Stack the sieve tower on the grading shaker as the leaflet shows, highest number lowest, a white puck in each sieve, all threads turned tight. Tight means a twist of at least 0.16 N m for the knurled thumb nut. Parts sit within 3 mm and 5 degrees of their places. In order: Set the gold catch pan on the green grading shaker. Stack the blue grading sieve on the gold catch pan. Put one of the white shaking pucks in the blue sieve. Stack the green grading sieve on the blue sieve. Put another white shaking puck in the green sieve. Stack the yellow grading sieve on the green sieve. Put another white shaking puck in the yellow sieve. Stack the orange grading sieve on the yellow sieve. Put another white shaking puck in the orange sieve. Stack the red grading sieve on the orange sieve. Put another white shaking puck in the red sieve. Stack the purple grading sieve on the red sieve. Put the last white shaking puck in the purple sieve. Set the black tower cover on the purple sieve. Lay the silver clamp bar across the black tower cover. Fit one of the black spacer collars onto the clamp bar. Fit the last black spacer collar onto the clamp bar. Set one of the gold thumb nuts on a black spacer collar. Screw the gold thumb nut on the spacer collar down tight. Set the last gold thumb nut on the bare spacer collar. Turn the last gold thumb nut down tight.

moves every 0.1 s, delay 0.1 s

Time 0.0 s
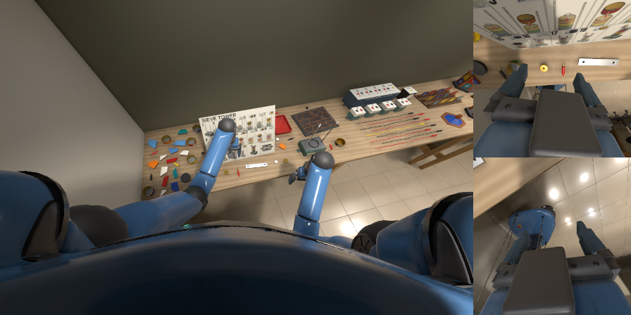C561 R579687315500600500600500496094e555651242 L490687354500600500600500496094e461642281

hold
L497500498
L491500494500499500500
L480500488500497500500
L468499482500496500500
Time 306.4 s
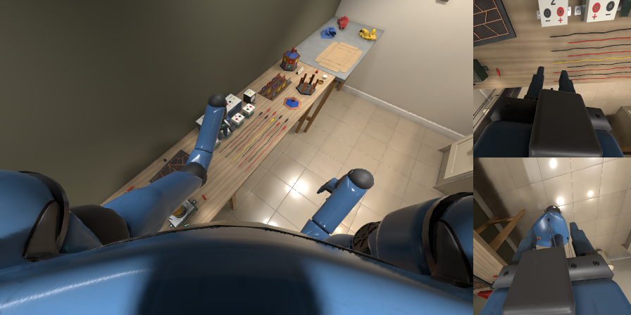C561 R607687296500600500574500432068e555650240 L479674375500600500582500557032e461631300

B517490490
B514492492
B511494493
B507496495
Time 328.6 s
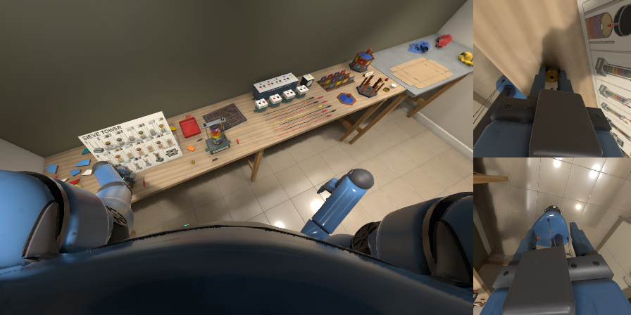C561 R607687296500600500574500432068e555651240 L343725323500600500518500598026e399628280

hold
hold
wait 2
L500493500
L501487501
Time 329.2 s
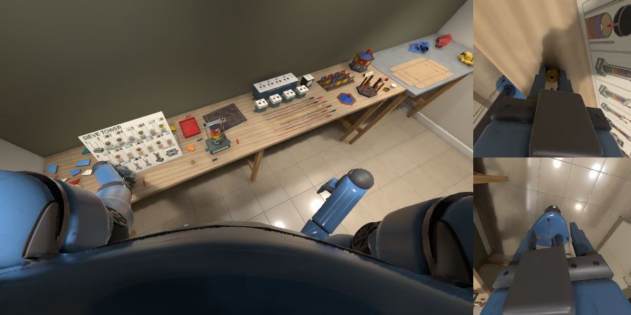C561 R607687296500600500574500432068e555651240 L343724323500600500518500598026e400629280

L508482506500498500500
L518478513500495500500
L530475521500492500500
L539474528500489500500
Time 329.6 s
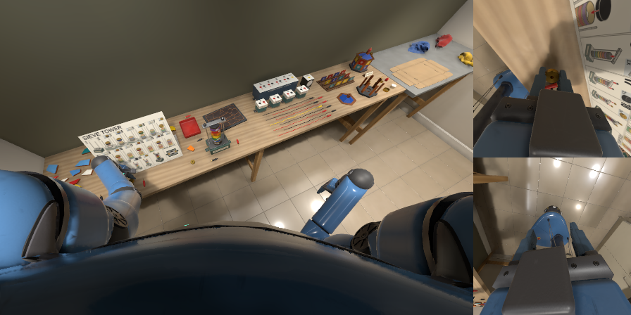C561 R607686296500600500574500432068e555651240 L350715329500600500511500599026e409635278

L544473532500488500500
L546473533500488499500
L547474532500487499500
L547474532500487499500
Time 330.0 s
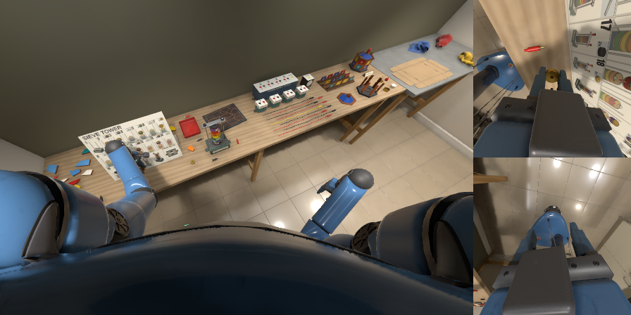C561 R607687296500600500574500432068e555651240 L370703343500600500491500600026e419639279

L547473531500487499500
L547472531500487500500
L546471531500487500500
L546470531500487499500
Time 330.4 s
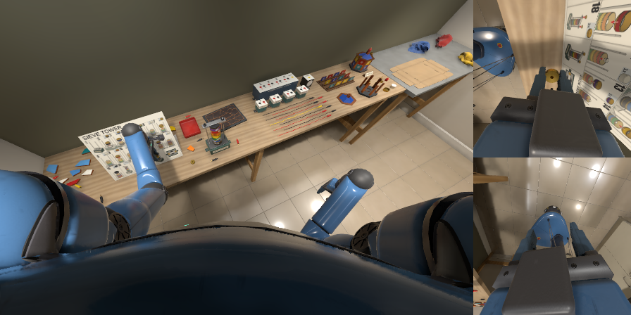C561 R607687296500600500574500432068e555651240 L391690357499600500472500596026e426638285

L545469530500487499500
L544468530500487500500
L544467529500487500500
L544466529501487499500
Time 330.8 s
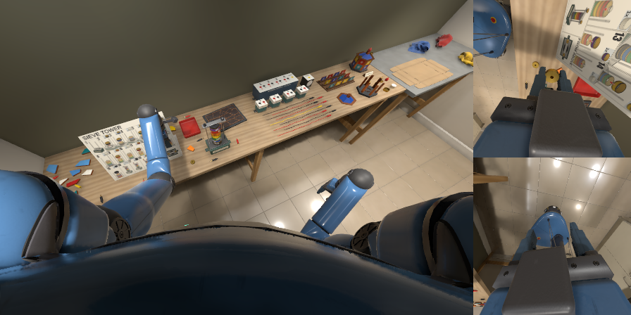C561 R607687296500600500574500432068e555651240 L411676370499600500453500588026e432634295

L544466528501487499500
L545467528500487500500
L547469527500487500500
L549472526500486500500
